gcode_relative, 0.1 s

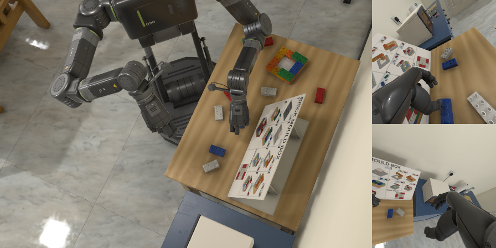R 511 -81 447, 0 0 -100, 97 26 0, 54, tips 15 12 124, 23 81 125, 6 81 125, -10 40 66, -22 39 59. L 455 158 76, 0 1 -100, -94 34 1, 38, tips 15 -20 124, 23 -73 125, 6 -73 125, -10 -41 66, -22 -39 60. Base. Camera 1061 42 1801, -36 -4 -93, 27 95 -15

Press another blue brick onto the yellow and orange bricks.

T1 G91 G1 X0.0 Y0.0 Z0.0 A0.0 B0.0 C0.0 S54.1
T2 G91 G1 X13.5 Y-22.1 Z-0.1 A0.0 B0.0 C-3.8 S38.1
